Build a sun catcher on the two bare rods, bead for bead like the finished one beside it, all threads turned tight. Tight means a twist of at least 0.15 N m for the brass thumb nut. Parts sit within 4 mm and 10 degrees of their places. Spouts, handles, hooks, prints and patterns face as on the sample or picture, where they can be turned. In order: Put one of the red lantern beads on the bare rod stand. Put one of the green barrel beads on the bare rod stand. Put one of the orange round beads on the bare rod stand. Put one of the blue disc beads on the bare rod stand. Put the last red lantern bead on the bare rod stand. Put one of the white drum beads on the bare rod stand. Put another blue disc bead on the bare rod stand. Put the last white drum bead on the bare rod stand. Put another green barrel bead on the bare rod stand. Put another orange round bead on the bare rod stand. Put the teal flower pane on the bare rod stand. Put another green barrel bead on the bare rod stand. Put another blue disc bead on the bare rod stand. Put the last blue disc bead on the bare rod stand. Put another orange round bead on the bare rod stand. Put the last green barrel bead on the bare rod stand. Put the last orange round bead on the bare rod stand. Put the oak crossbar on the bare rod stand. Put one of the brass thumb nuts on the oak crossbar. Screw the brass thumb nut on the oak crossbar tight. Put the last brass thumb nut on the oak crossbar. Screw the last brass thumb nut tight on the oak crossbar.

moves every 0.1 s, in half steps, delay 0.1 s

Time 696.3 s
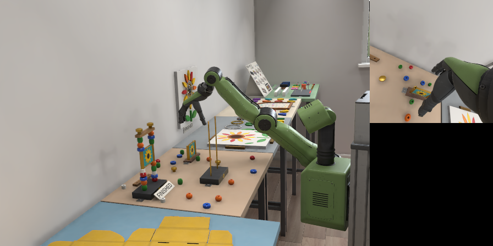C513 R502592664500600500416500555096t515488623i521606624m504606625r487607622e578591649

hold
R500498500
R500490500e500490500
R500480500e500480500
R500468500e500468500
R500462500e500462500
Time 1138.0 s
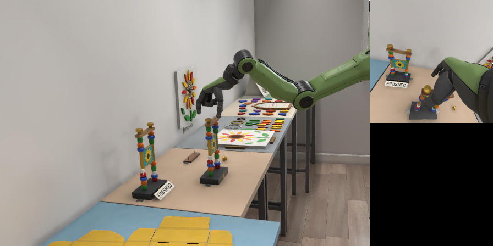C513 R516569600477596488421489561045t515506625i515587626m506544574r490541566e606563617

R505494497525472511500t500514500i500489500
R505494497525474511500t500512500i500489500
R505494497525474511500t500509500i500495500
R505494497525474511500t500502500i499495500
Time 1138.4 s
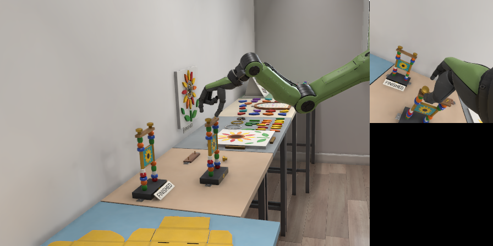C513 R517568600469595501412471538024t515520625i515575626m506543574r490541566e609567621

R505496497526474513500t500502500
R503496498526474513500t501505499i501491499r500500499
R503496498527474512500t500501500i500499500r500499500
R503496496527476512500
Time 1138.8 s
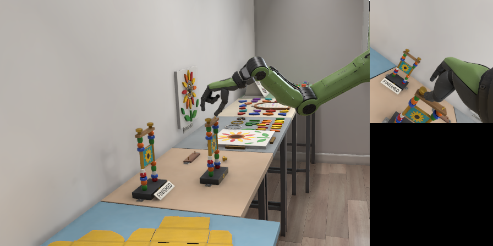C513 R517567600461591511411459518018t515523624i516569625m506543574r490540566e612570627

R504496495527476512500r500500501
R504498495527476512500
R505498497528476514500
R503498498528476514500
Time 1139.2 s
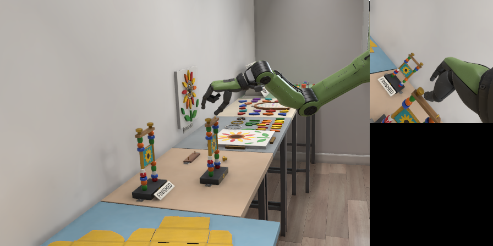C513 R518566600450584521414450494021t515522625i515572626m506543574r490540567e615572632

R503498496528478514500
R501498497526478513500
R501500497528478514500
R501502497528478514500
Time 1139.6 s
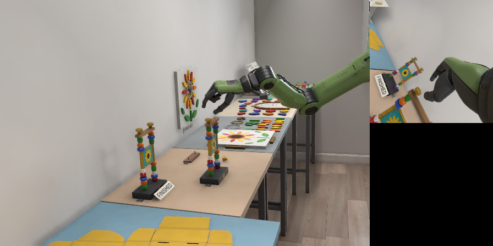C513 R518565600438574528422446470021t515522625i515572626m506543574r490540567e618572638

R501500497528478514500
R500502496527478515500
R500502496528478514500
R500502496528478514500
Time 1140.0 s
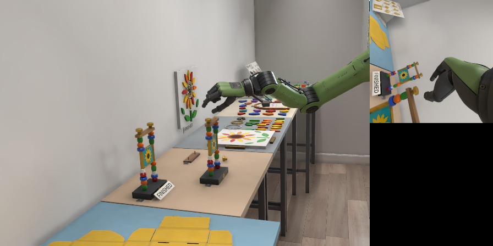C513 R517565599425559531435447445021t515522625i515572626m506543574r490540567e621572644

R501502497528478514500
R499502498527478515500
R499504498527478515500
R500504500529478516500
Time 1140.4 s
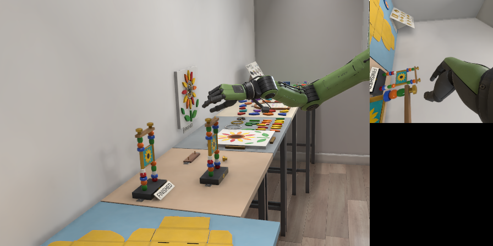C513 R517565599416547529449453428021t515522625i515572626m506543574r490540567e623570650

R502504499529478516500
R500502500528478517500
R500502500528478517500
R500502500528478517500
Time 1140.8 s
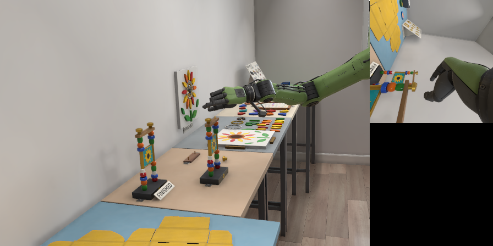C513 R516565598407529522469466411021t515522625i515572626m506543574r490540567e625567655

R501504502528478517500
R501504502526480518500
R501506502526480518500
R501506502527480519500
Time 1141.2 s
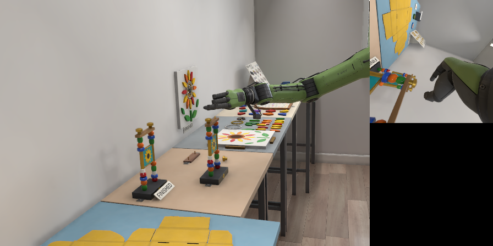C513 R516565598402513512486481403021t515522625i515572626m506543574r490540567e626564659

R502508503525478520500
R502508503522480519500
R503512505521484518500
R504522503518488515500
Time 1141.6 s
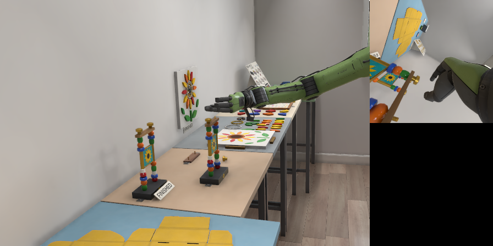C513 R516566599400500501499495400021t515522625i515572626m506543574r490540567e627562661

R503528501511492512500
R503520501
R500508500
R500500500500500500500
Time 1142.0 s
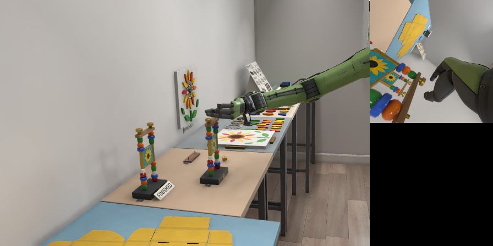C513 R517570599400495497503500400021t515522625i515572626m506543574r490540567e627565660

hold
R500500500
R502512499
R502524499
R502530499500502500500
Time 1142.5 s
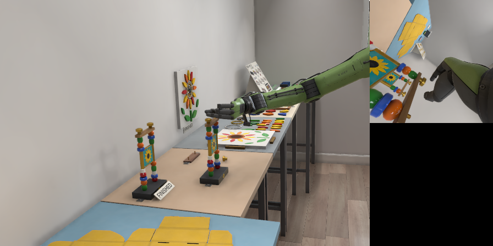C513 R517571599400495497503500400021t515522625i515572626m506543574r490540567e628566659

R500528500
R500518500
hold
hold
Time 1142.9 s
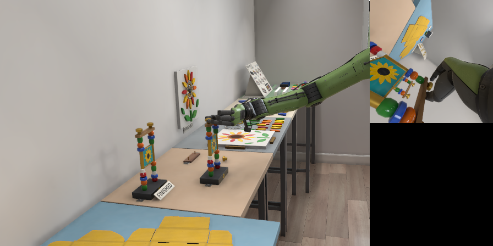C513 R517576599400495498502500400021t515522625i515572626m506543574r490540567e629569657

hold
hold
hold
R500498500
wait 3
Rt500507500i500494500
hold
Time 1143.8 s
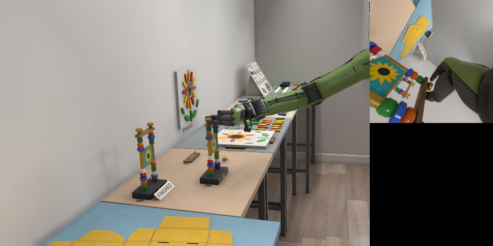C513 R517576599400495498502500400021t515522625i515572626m506543574r490540567e629569658

Rt500506500i500493500
Rt500506500i500493500
Rt500500499i500493500
Rt500502499i500497499
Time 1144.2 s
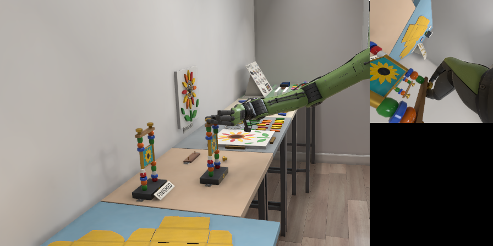C513 R517576599400495498502500400011t515528625i515564626m506543574r490540567e629569658

Rt502517495i503483494m500500499r500500498
Rt504533488i506470486m500500497r500500497
Rt505542479i508462478r500500497
Rt505541480i508462478m500500497r500500497
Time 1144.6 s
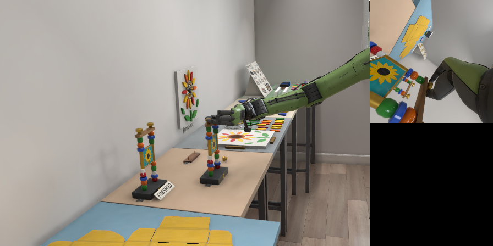C513 R517576599400495498502500400008t515530624i515562625m506544572r490540564e629569658

R501498497501506497500i508461478m500500497r500500497
R503498496501514490500m500500497r500500497
R502498495499522487500m500500497r500500497
R502496495498526485500
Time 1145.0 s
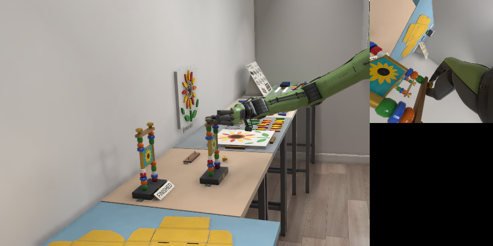C513 R517576599400499504496500400008t515530624i516562626m506544569r490540561e628569657

R502496495498528485500m500500497r500501497
R500498496498528488500
R500498496498526488500t505541479m500500497
R500498496499524489500m500500497r500501499
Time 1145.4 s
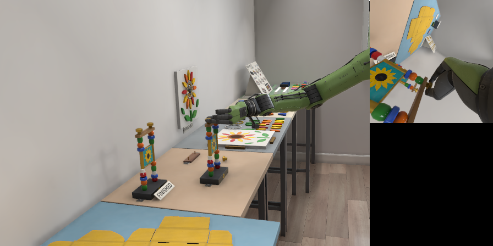C513 R517576598403509523477500403008t515530625i516561625m506544566r490541557e628573653

R499498498498516492500
hold
Rm500501499r499501499
hold
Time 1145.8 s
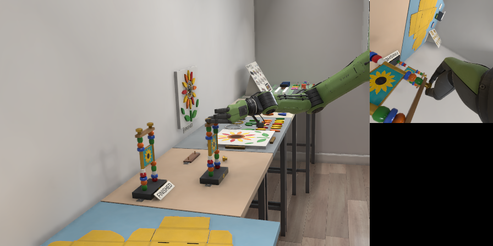C513 R517576598406513531469500405008t515530624i516561625m506545563r490543556e627574651

hold
R496498500499514494500
R495498498495524487500
R494496497492530482500
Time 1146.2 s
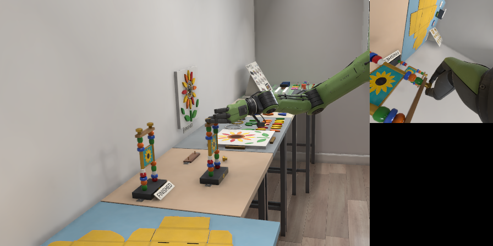C513 R517575598409518537462500408008t515530624i516561625m506545562r489543556e626576647

R493496499490530478500
R493496499487530477500
R489496501487528477500
R490496503489524481500
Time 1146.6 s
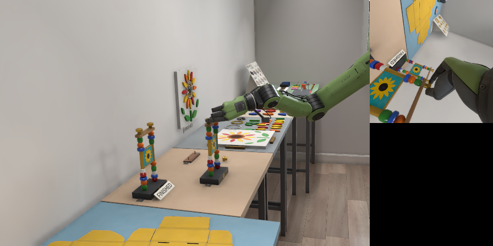C513 R517575597422534552445499417007t515531624i516561625m506545562r489543556e622579635

R490498503491518484500
R490500506493510492500
hold
R491502508499502498500
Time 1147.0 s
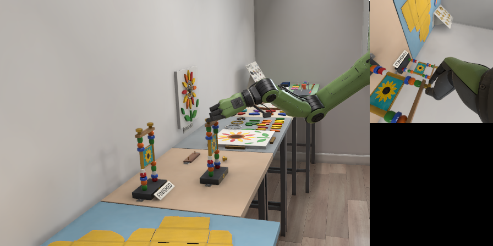C513 R518575597429542556438499421005t516532624i516560625m506545562r489543556e620579631

hold
hold
R491500508t503530487i505472486
R492496509500502500500t501511497i501490497
R490486510496506500500t500499500i500501500
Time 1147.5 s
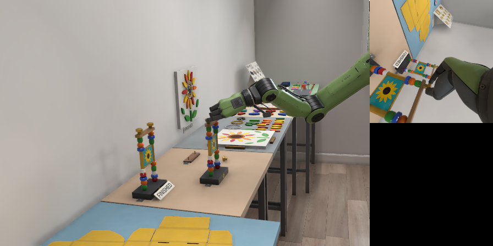C513 R517575597429543556437500422006t516532624i516560625m506545562r489543556e619579630

R488474511487510501500t500498500i500502500
R490468515477516499500t499497500i500502500
R495474516471520498500t499495500i500505500m500500501r500500501
R503478517469524497500t499491500i499509500m500499505r500499505
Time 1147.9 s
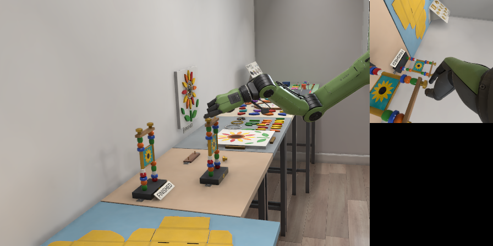C513 R516571599435550557431492428010t516529624i516563625m506545562r489543556e617576629

R507484521469524499500i499508500m500498507
R514490529469526499500i499506500m500498508r500499505
R515494535469526499500m500500506r501499505
R518496536472528500500m500501504
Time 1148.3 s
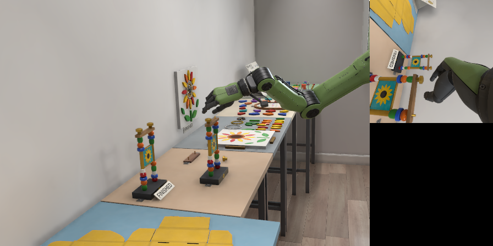C513 R519569605447565555418477447022t515521624i515572625m506543572r490541563e616573632

R518498536472528500500m500500502r500499503
R519500533474530499500m500500502r500499502
R517500534474530499500
R515502535475530500500
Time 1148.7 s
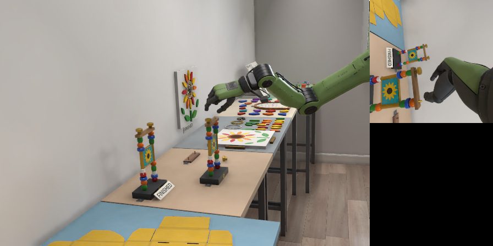C513 R523569612458575551409470470022t515521624i515573625m506543574r490540566e616571637

R516504537476532502500
R517506534476532502500
R516508532476532502500
R513510532477532504500
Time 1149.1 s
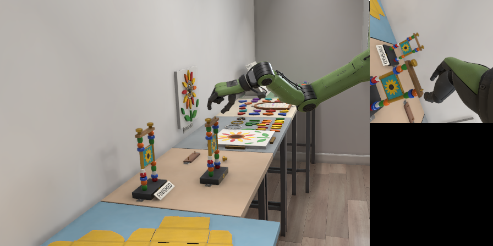C513 R526571619468583545406466497022t515521624i515573625m506543574r490540566e617569641

R511512533477532504500
R510516534478532506500
R510520534478532506500
R509522532478532506500
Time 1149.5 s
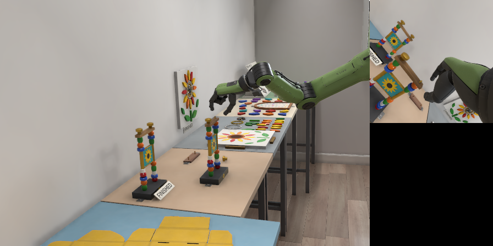C513 R528573624473588538409464520022t515521624i515573625m506543574r490540566e617567644

R508522530478534506500
R507526528478534506500
R507528528481532506500
R507528528481532506500
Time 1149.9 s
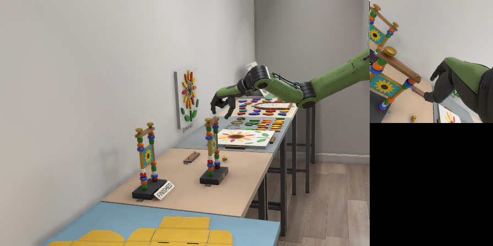C513 R530580631478593529420466549022t515521624i515573625m506543574r490540566e618567645

R507528528481534506500
R508530526481534506500
R508530526482534508500
R508530526483534510500
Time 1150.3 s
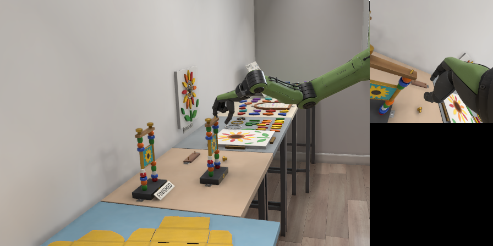C513 R531585635479595522434470569022t515521624i515573625m506543574r490540566e619568645

R508530526483534510500
R508530526484536509500
R508530526484536509500
R507530524484536509500
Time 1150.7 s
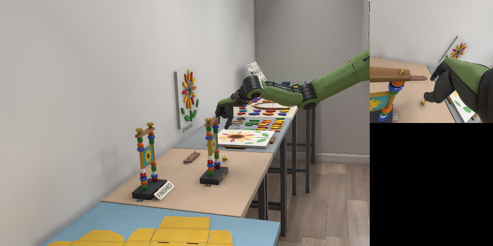C513 R532592641477596515458477588022t515521624i515573625m506543574r490540566e619569645

R507530524486536508500
R508532523487536510500
R508532523488536511500
R509532525490536510500
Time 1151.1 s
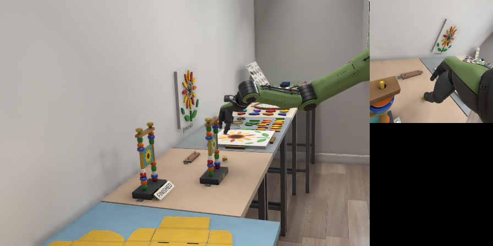C513 R534599645474596511484484597022t515521624i515573625m506543574r490540566e619570643

R508532523490536510500
R508536523490536510500
R508538523490536510500
R510542522490536510500
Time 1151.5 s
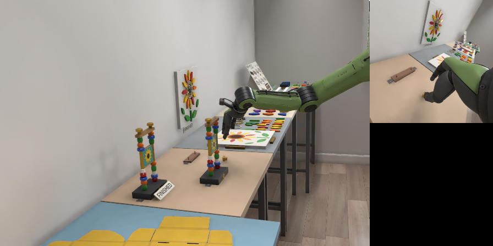C513 R535605650470595511507491599022t515521624i515573625m506543574r490540566e618571640

R511546519491536512500
R512558516492532511500
R512566514494524510500
R509560508497512506500
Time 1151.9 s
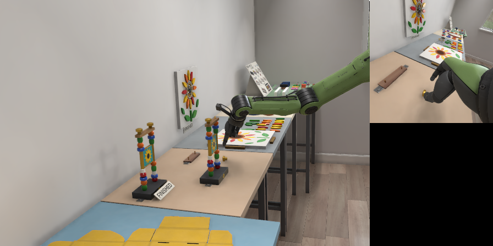C513 R536616654466593513531498595022t515521624i515573625m506543574r490540566e618573637

R505544504
R503524501
R502508499500498500500
hold
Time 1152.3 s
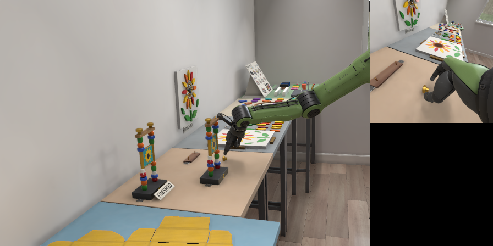C513 R538624655464592513534500594022t515521624i515573625m506543574r490540566e619575637

R500498500
hold
R495500503498498497500
R491502505498494492500
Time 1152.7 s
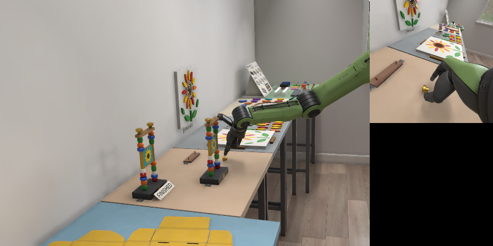C513 R537624655465593512533500594022t515521624i515573625m506543574r490540566e619575636

R490504506497492490500
R492506507498492492500
R493506504498492492500
R496506505498492492500
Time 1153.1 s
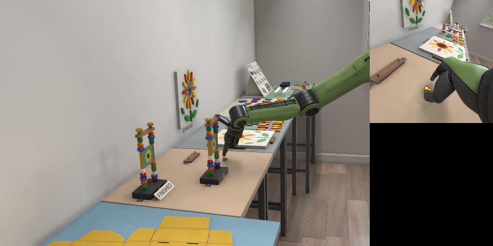C513 R536625656470595509527500596022t515521624i515573625m506543574r490540566e617573635

R495506503498492492500
R495508503499490494500
R497514502500490496500
R497520502500490496500
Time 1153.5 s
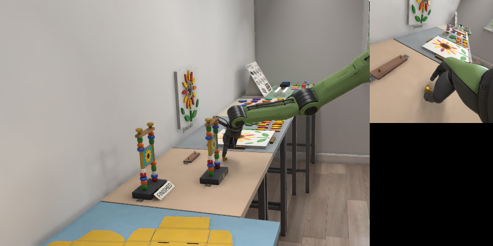C513 R535628656474597506520500598022t515521624i515573625m506543574r490540566e616572634

R498524501499490498500
R498526501500490500500
R500518500
hold
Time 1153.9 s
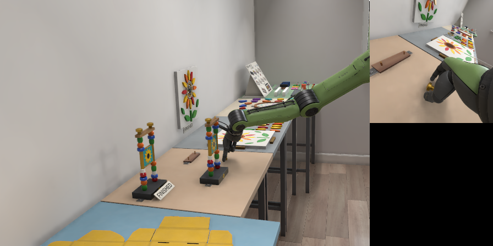C513 R534632657475597504515500599022t515521624i515573625m506543574r490540566e616573633

hold
Rt500503500i500497500
Rt500504500i500496500
R500500500
Rt500503500i500496500
Rt500503500i500496500
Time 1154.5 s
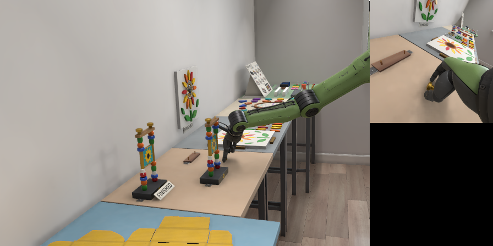C513 R534632657475597504515500599017t515524624i515569625m506543574r490540566e616573633

hold
Rt500503500i500496500
Rt500503500i500496500
Rt500503500i500496500
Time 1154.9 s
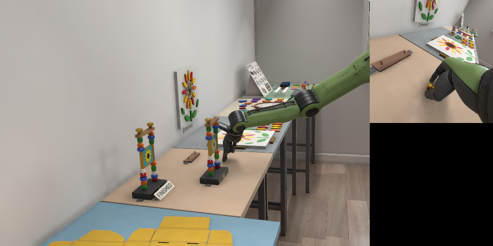C513 R534632657475597504515500599012t515527624i515565625m506543574r490540566e616573633

Rt500499500i499500500
Rt500504499i501495499m500500499r500500499
Rt500509498i501491497m500500497r500500497
Rt501512497i502488496
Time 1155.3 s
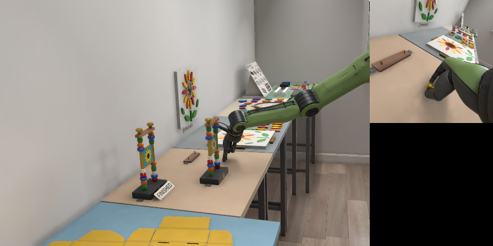C513 R534632657475597504515500599010t515528624i515563625m506543573r490540565e616573633

Rm500500497r500500497
Rt501513497m500500497r500500497
Rm500500497
Rm500500497r500500497
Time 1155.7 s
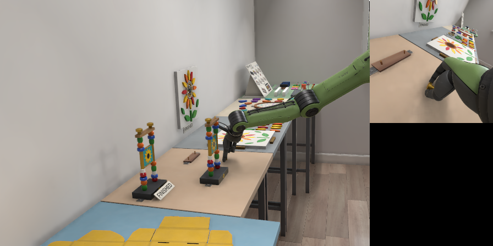C513 R534632657475597504515500599009t515528624i516562625m507543570r490540561e616573633

R500498500m500500497
R500488500499502498500m500500497r500501497
R499476498501504497500
R499468498500504496500m500500497r500501498
